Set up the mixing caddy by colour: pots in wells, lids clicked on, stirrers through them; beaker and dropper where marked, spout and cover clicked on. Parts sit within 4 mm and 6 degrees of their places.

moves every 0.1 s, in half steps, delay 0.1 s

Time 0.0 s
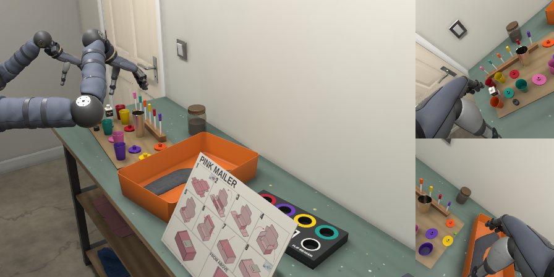C526 R424639636500600500585500552096t515488623i521606624m504606625r487607622l472604602e410624549 L351662726500600500415500448096t515512623i521394624m504394625r487393622l472396602e264659722

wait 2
L500500500i501500500r500511501l500502501
Li502500500m501500500r500542494l502524507
Lm502500500r502564467l506554496
Li502500500r503553448l507562468
Lr502525453l504539454
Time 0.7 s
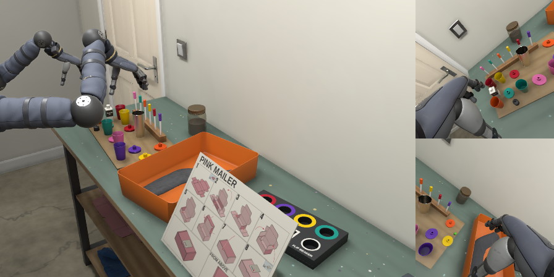C526 R424639636500600500585500552096t515488623i521606624m504606625r487607622l472604602e410624549 L351662727500600500415500448096t515512623i523395624m505394625r488435615l474421609e264659722

Ll501513464
Lr500500492l501500485
Lt500499500i500501500m500501500r500500497l501500494
R493496491500498500500 L508502512500494500500t500491501i500512501m500509500l501500496
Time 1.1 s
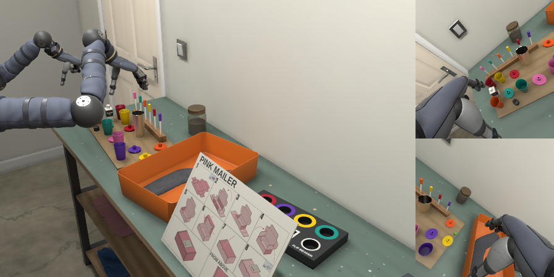C526 R424639636500600500585500552096t515488623i521606624m504606625r487607622l472604602e410624549 L351662727500600500415500448096t515512623i524395624m506394625r490460568l478461564e264659722

R486490477500494500500 L520504530500482500500t500489501i500515501m500512500
R483486469500492500500 L528510540500472500500t500485501i500513500m500512500
R482486466500492500500 L532518546500468500500t500487500i500511500m500512500
R482486466500492500500 L531530544500466500500t500489500i500505500m500512500
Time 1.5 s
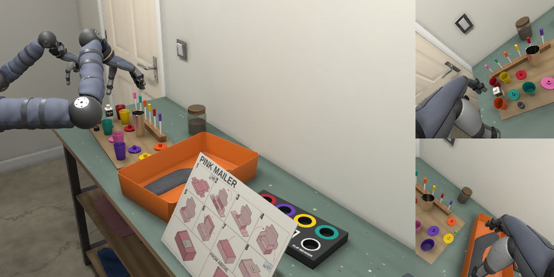C526 R421637632500600500583500555096t515488623i521606624m504606625r487607622l472604602e410624545 L354663732500600500422500438079t515501624i524409625m506405625r490460566l479461560e269659722

R481486468500492500500 L525538539502464501500i500505500m500505500
R479486467499490502500 L519542532503464499500t500496500i500503500m500505500
R479486467499490502500 L516546524501464498500t500493500i500504500r500500499l500500499
R482486466500492500500 L514550519500464500500t500499500i500501500m501500500l500500499
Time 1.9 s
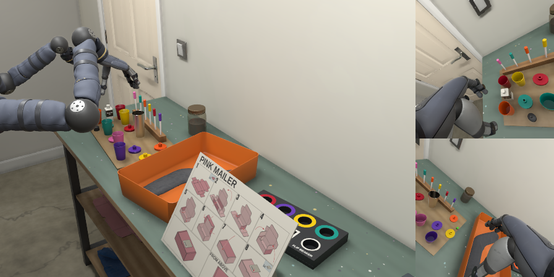C526 R417634624500600500579500561096t515488623i521606624m504606625r487607622l472604602e409623538 L360671741500600500441500419060t515490624i524416625m506415625r490460566l479461560e275662720

R482486466500492500500 L513552516502464501500t500493500i500504500m500503500
R481486468500492500500 L510556513502464501500t500503500i500499500m500501500l500500501
R481486468500492500500 L505558509500464500500i500499500m500501500r500500501l500500501
R479484467499490502500 L504560506500466500500t500504500
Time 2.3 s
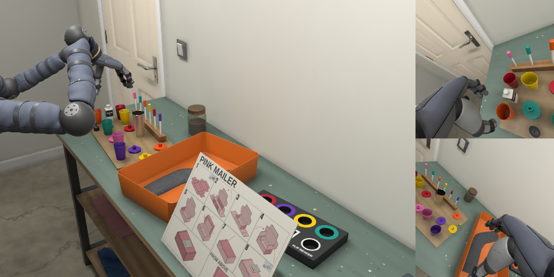C526 R413631617500600500575500566096t515488623i521606624m504606625r487607622l472604602e408623532 L363682745500600500465500406052t515485624i524419625m506418625r490460565l478461559e280667717

R479484467499490502500 L502560505500466500500
R481486468500492500500 L501554503502472501500
R481486468500492500500 L502542501502480501500
R486490477500494500500 L500524500500488500500
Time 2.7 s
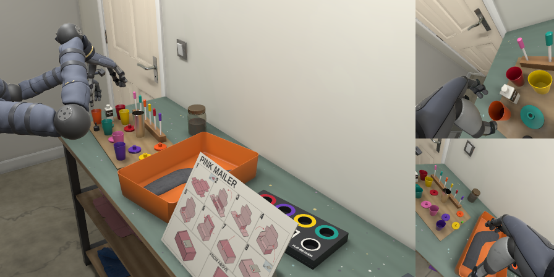C526 R409628610500600500571500571096t515488623i521606624m504606625r487607622l472604602e406622525 L363695746500600500489500401057t515489624i524417625m506417625r490460566l478461560e284672712

R494496489
hold
R499500502
hold
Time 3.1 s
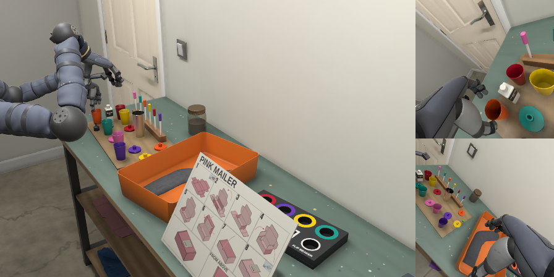C526 R407627607500600500569500572096t515488623i521606624m504606625r487607622l472604602e405622522 L363698746500600500494500400057t515489624i524417625m506417625r490460566l478461560e285674711

L500508500
L500520500
L500530500
L502532501t500499500i500501500m500501500
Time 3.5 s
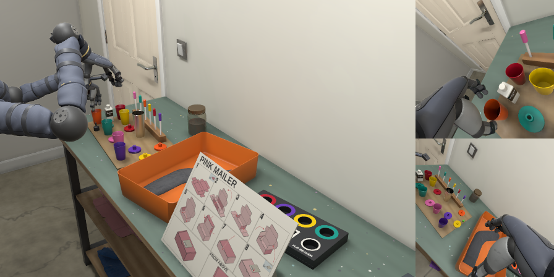C526 R407627607500600500569500572096t515488623i521606624m504606625r487607622l472604602e405622522 L363700746500600500494500400057t515489624i524417625m506417625r490460566l478461560e285674711

L500528500t500495500i500505500m500505500
L500520500
L500512500t500495500i500505500m500505500
Lt500496500i500505500m500505500
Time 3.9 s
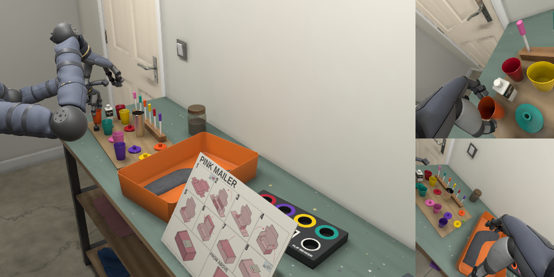C526 R407627607500600500569500572096t515488623i521606624m504606625r487607622l472604602e405622522 L364706746500600500494500400050t515486624i524421625m506421625r490460566l478461560e284676709

Lt500496500i500505500m500505500
Lt500496500i500505500m500505500
Lt500501500i500505500m500501500
Lt500497500i500501500m500501500r500499499l501500499
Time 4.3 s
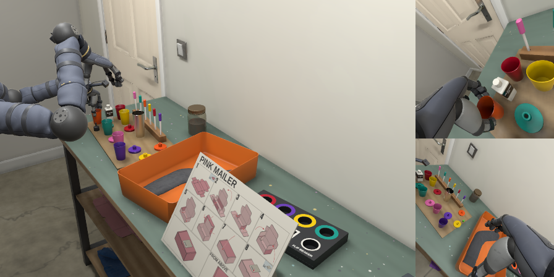C526 R407627607500600500569500572096t515488623i521606624m504606625r487607622l472604602e405622522 L364707746500600500494500400042t515483625i524426625m506426626r490460566l478461560e284676709

Lt500492499i499502500m500503499r500499498l501500498
Lt501486498i499503499m500505498r500500497l501500497
Lt501488498i499504499r500500497
Lt501488498i500507499m500507498r500500497l501500497
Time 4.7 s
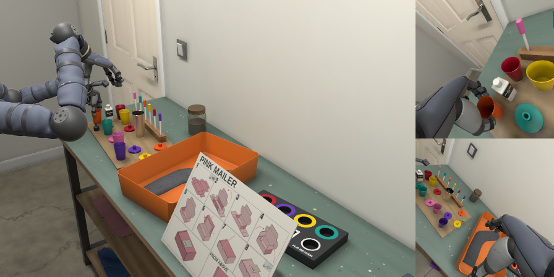C526 R407627607500600500569500572096t515488623i521606624m504606625r487607622l472604602e405622522 L364707746500600500494500400040t515482624i523426626m506426625r490460564l479461558e284676709

Lr500500497
L498486499501506498500r500500497l501499498e493490510
L498462499501512498500r500500497l500500498
L500446500500522500500
L500442500500530500500r500499497l500500498
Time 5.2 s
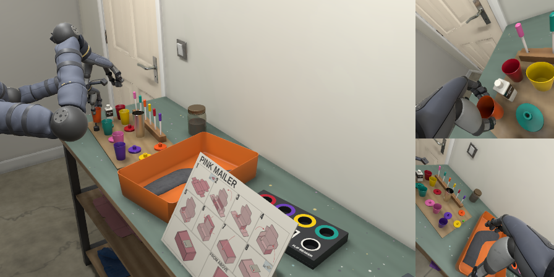C526 R407627607500600500569500572096t515488623i521606624m504606625r487607622l472604602e405622522 L363703746500600500490500401040t515482624i524427626m506426625r490460560l479460555e282675711

L499444502500536500500
L501446503500536500500
L500448504500536500500r500499498l500499499
L500448504500536500500
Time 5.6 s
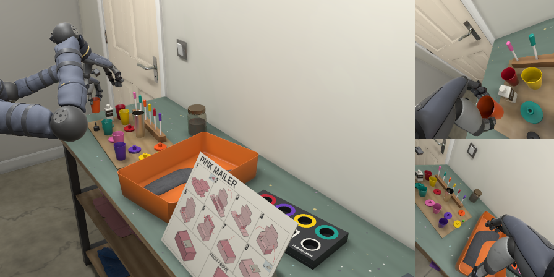C526 R407627607500600500569500572096t515488623i521606624m504606625r487607622l472604602e405622522 L364691746500600500465500406040t515482624i524427626m506426625r490459558l479460553e279670715

L499448506500536500500
L499448508500536500500i499506499r499499499l500499499
L498448514498536499500
L498448521498536499500
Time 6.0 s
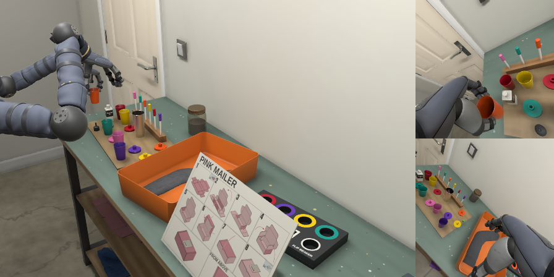C526 R407627607500600500569500572096t515488623i521606624m504606625r487607622l472604602e405622522 L364680748500600501441500419040t515482624i524427626m506426625r490458556l478459552e275664719

L499460523500530500500
L498474525500522500500
L498486519500514500500
hold
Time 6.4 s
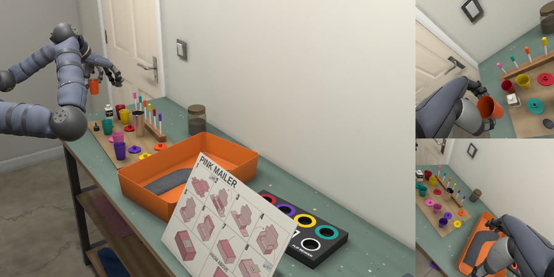C526 R407627607500600500569500572096t515488623i521606624m504606625r487607622l472604602e405622522 L363671753500600500424500435040t515482624i524427626m506426625r490458556l478459551e275659722

hold
hold
B500500498
B500500491
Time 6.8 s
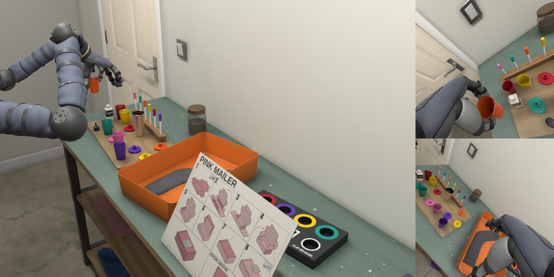C526 R407627607500600500569500572096t515488623i521606624m504606625r487607622l472604602e405622522 L363670754500600500423500437040t515482624i524427626m506426625r490458556l478459551e274658722

B500500481
L503500499 B500500472
B500500464
R502500496 L503498497 B500500456
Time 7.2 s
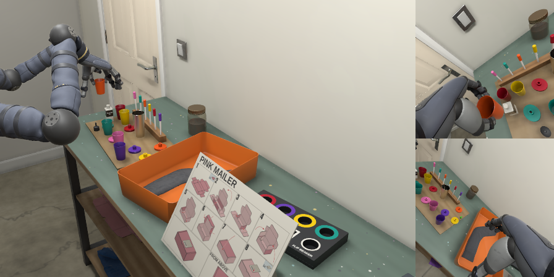C526 R408627599500600500573500568096t515488623i521606624m504606625r487607622l472604602e402622517 L373671749500600500419500441040t515482624i524427626m506426625r490458556l478459551e281658722

L502498496 B500500448
R499500497 B500500441
L501500498 B500500435
R500498496 B500500430
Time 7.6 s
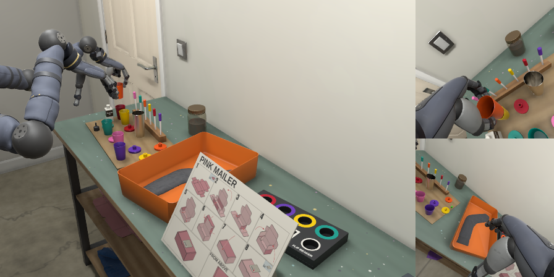C526 R408627578500600500584500555096t515488623i521606624m504606625r487607622l472604602e389622499 L398670731500600500410500456040t515482624i524427626m506426625r490458556l478459551e302658721

L502498496 B500500426
B500500423
R498500499 B500500421
B500500419
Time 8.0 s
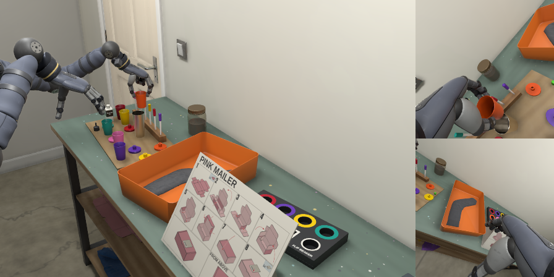C526 R402627550500600500594500535096t515488623i521606624m504606625r487607622l472604602e366622478 L428670701500600500403500477040t515482624i524427626m506426625r490458556l478459551e331658713

B500500418
B500500419
B500500421
B500500424
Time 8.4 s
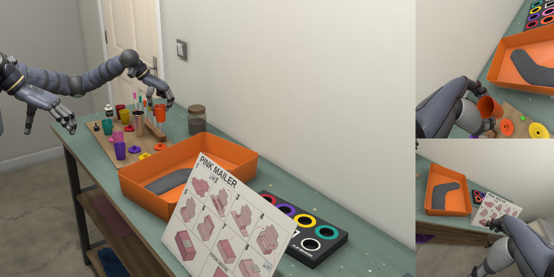C526 R389627522500600500599500511096t515488623i521606624m504606625r487607622l472604602e336622461 L451670662500600500400500501040t515482624i524427626m506426625r490458556l478459551e359658698

B500500428
L499500502 B500500433
B500500438
B500500444
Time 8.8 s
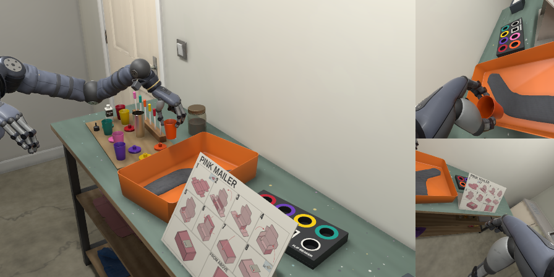C526 R372627501500600500599500489096t515488623i521606624m504606625r487607622l472604602e306622452 L462670625500600500403500523040t515482624i524427626m506426625r490458556l478459551e381658678

B500500452
R501500503 L499500502 B500500460
L500500504 B500500468
B500500476
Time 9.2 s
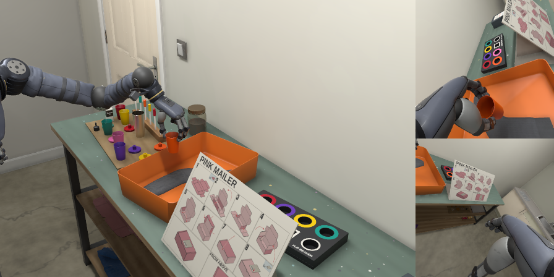C526 R359627490500600500597500475096t515488623i521606624m504606625r487607622l472604602e286622450 L465670599500600500407500536040t515482624i524427626m506426625r490458556l478459551e394658663

Lt501488498m500506499r500499500 B500500485
R503498503 L500500504
B505500499
R502500501 B514500501
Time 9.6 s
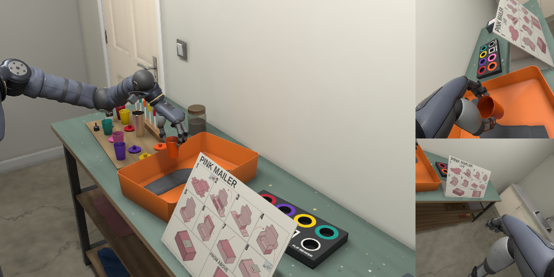C526 R355627487500600500596500472096t515488623i521606624m504606625r487607622l472604602e279622450 L466670593500600500408500540040t515482624i524427626m506426625r490457556l478459551e397658657

R503502497 B525500501
B534500500
B542500500
B550500500
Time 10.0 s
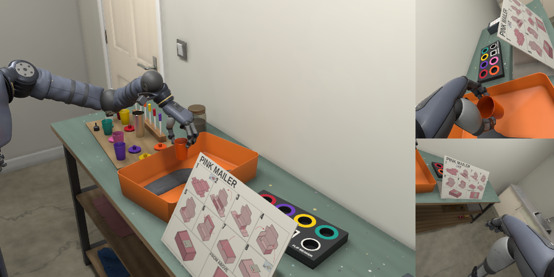C526 R365626481500600500596500472096t515488623i521606624m504606625r487607622l472604602e287622445 L476670587500600500408500540040t515482624i524427626m506426625r490457556l478459551e405658653

B556500500
B561500499
B565500499
B567500499
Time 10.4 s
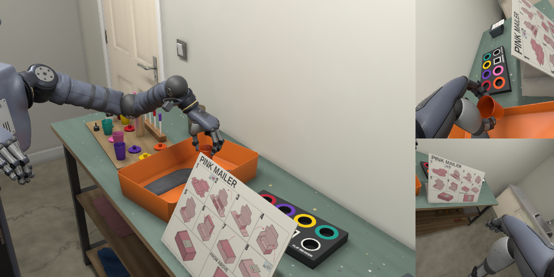C526 R386626468500600500596500471096t515488623i521606624m504606625r487607622l472604602e308622433 L497670574500600500408500540040t515482624i524427626m506426625r490457556l478459551e426658640

B567500499
B565500499
L497498501 B563500499
B559500500
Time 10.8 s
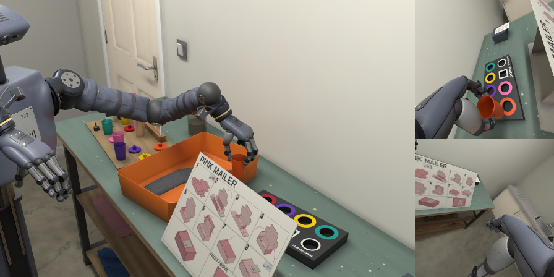C526 R412627452500600500596500471096t515488623i521606624m504606625r487607622l472604602e332622418 L523671558500600500408500540040t515482624i524427626m506426625r490457556l478459551e451658624

B553500500
B545500500
B538500499
B529500500
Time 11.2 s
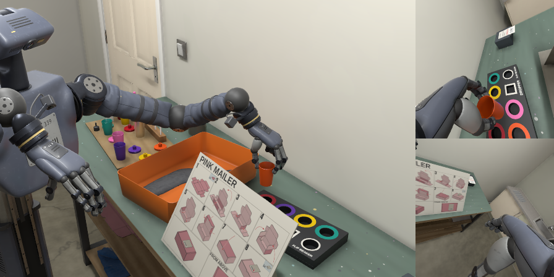C526 R431627440500600500596500471096t515488623i521606624m504606625r487607622l472604602e352622405 L542671546500600500408499540040t515482624i524427626m506426625r490457556l478459551e471658612

B519500500
B509500500
hold
hold
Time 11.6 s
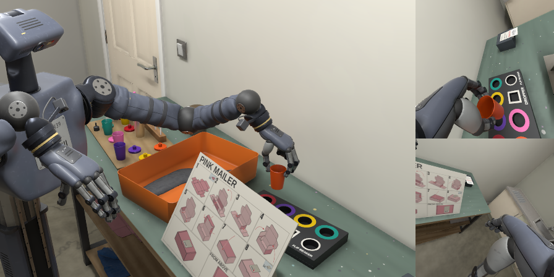C526 R437627436500600500596500471096t515488623i521606624m504606625r487607622l472604602e360622401 L548671542500600500408500540040t515482624i524427626m506426625r490457556l478459551e479658607

hold
hold
hold
L482502512500508500500
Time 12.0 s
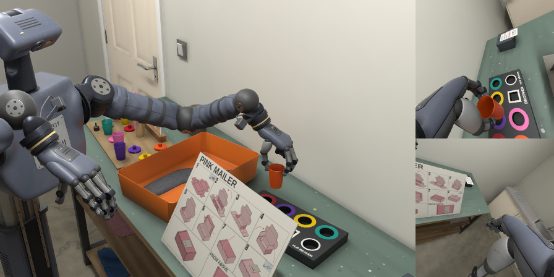C526 R436627437500600500596500471096t515488623i521606624m504606625r487607622l472604602e360622401 L547670543500600500408500540040t515482624i524427626m506426625r490457556l478459551e479658607

L460506527500518500500
L449516539500526500500
L446526540500532500500
L451540533500534500500
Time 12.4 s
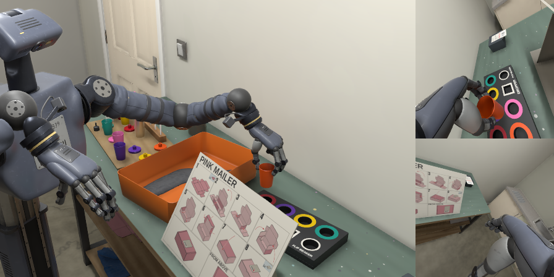C526 R436627437500600500596500471096t515488623i521606624m504606625r487607622l472604602e360622401 L539673548500600500415500553040t515482624i524427626m506426625r490457556l478459551e474659616

L460552527499534502500
L472562519499534502500
L479566513500534500500
L485566509500532500500
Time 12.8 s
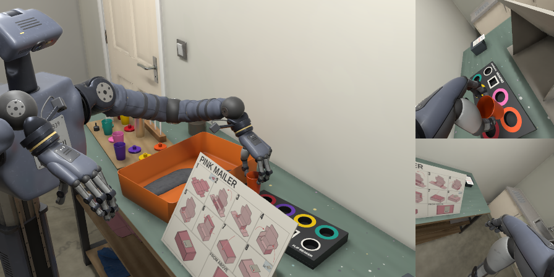C526 R436627437500600500596500471096t515488623i521606624m504606625r487607622l472604602e360622401 L531685554500600500432500573040t515482624i524427626m506426625r490457556l478459551e465659628

L492562508499526502500
L497548503499518502500
L500534500500512500500
L500518500
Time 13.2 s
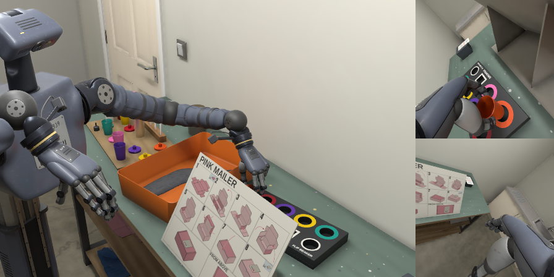C526 R436627437500600500596500471096t515488623i521606624m504606625r487607622l472604602e360622401 L529697555500600500446500584040t515482624i524427626m506426625r490457556l478459551e462661630

L498506499500502500500
hold
L500498500
hold
hold
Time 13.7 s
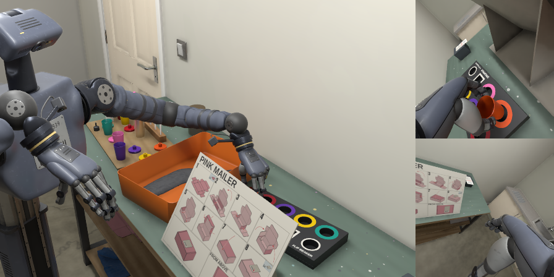C526 R436627437500600500596500471096t515488623i521606624m504606625r487607622l472604602e360622401 L529698555500600500448500585040t515482624i524427626m506426625r490457556l478459551e461662630

L497504501
L497510503
L498514504
L499518502
L500522500
